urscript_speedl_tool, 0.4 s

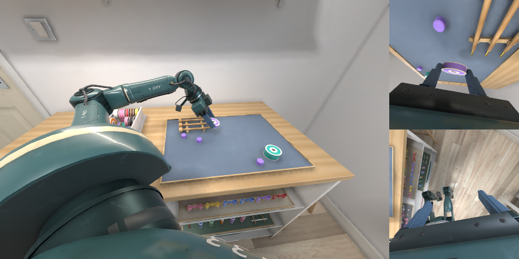R 458 79 -78, 0 100 0, 66 0 -75, 110. L 77 313 480, 55 83 -4, 11 -2 99, 56. Base. Head 49 37. Camera 1186, 0 60 80, 100 0 0

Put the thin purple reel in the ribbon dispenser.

speedl(in_tool([0.000, 0.000, 0.000, 0.00, 0.00, 0.00]), a=5) # right
rq_move(0) # right
speedl(in_tool([0.164, -0.004, -0.179, -0.12, 0.70, -0.13]), a=5) # left
rq_move(147) # left
set_base([0.000, 0.000, 0.000])
set_head([0.00, 0.00])
